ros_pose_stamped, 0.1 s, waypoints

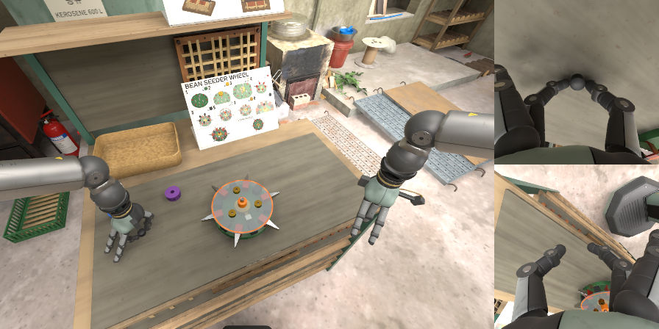R 477 -358 141, -1 0 -100, -90 43 1, 34, tips 0 -27 145, 23 102 129, 0 25 147, -23 101 131. L 456 357 29, 1 1 -100, 79 -62 0, 24, tips 0 23 144, 23 -101 131, 0 -19 146, -23 -99 133. Base. Head 0 48. Camera 133 -1 731, 67 0 -74, 0 -100 0
right_pose: {position: {x: 0.4769, y: -0.3580, z: 0.1406}, orientation: {x: 0.535, y: -0.845, z: -0.003, w: 0.002}}
right_gripper: {position: 0.0337}
right_thumb: {thumb_x: 0.0000, thumb_y: -0.0265, thumb_z: 0.1448}
right_index: {index_x: 0.0230, index_y: 0.1024, index_z: 0.1291}
right_middle: {middle_x: 0.0000, middle_y: 0.0248, middle_z: 0.1468}
right_ring: {ring_x: -0.0230, ring_y: 0.1008, ring_z: 0.1308}
left_pose: {position: {x: 0.4564, y: 0.3565, z: 0.0291}, orientation: {x: -0.899, y: -0.439, z: -0.006, w: 0.001}}
left_gripper: {position: 0.0238}
left_thumb: {thumb_x: 0.0000, thumb_y: 0.0229, thumb_z: 0.1444}
left_index: {index_x: 0.0230, index_y: -0.1012, index_z: 0.1306}
left_middle: {middle_x: 0.0000, middle_y: -0.0186, middle_z: 0.1459}
left_ring: {ring_x: -0.0230, ring_y: -0.0988, ring_z: 0.1326}
base: {forward: 0.0000, left: 0.0000, turn_left: 0.000}
head: {pan: 0.001, tilt: 0.837}

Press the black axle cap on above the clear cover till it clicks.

right_pose: {position: {x: 0.4771, y: -0.3571, z: 0.1409}, orientation: {x: 0.535, y: -0.845, z: -0.005, w: 0.001}}
right_gripper: {position: 0.0338}
right_thumb: {thumb_x: 0.0000, thumb_y: -0.0270, thumb_z: 0.1449}
right_index: {index_x: 0.0230, index_y: 0.1032, index_z: 0.1294}
right_middle: {middle_x: 0.0000, middle_y: 0.0251, middle_z: 0.1461}
right_ring: {ring_x: -0.0230, ring_y: 0.1032, ring_z: 0.1285}
left_pose: {position: {x: 0.4548, y: 0.3581, z: 0.0276}, orientation: {x: -0.901, y: -0.435, z: -0.002, w: 0.006}}
left_gripper: {position: 0.0088}
left_thumb: {thumb_x: 0.0000, thumb_y: 0.0189, thumb_z: 0.1454}
left_index: {index_x: 0.0230, index_y: -0.1028, index_z: 0.1290}
left_middle: {middle_x: 0.0000, middle_y: -0.0156, middle_z: 0.1469}
left_ring: {ring_x: -0.0230, ring_y: -0.1030, ring_z: 0.1294}
base: {forward: 0.0001, left: 0.0007, turn_left: 0.000}
head: {pan: 0.006, tilt: 0.840}
